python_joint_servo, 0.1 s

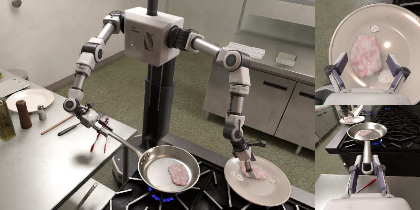R joints 83 -20 34 83 -68 52, 637 181 129, -11 95 -30, 99 12 0, 26. L joints 112 65 75 -105 -44 -48, 350 820 55, -18 60 -78, 96 26 -1, 95. Torso joints 840. Camera 1325 843 917, -72 -42 -55, -55 83 8
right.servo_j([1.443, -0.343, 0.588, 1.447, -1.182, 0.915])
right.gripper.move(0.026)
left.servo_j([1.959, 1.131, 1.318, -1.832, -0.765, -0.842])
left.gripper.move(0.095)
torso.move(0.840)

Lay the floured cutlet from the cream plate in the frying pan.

right.servo_j([1.444, -0.344, 0.590, 1.448, -1.181, 0.914])
right.gripper.move(0.016)
left.servo_j([1.944, 1.132, 1.313, -1.833, -0.754, -0.847])
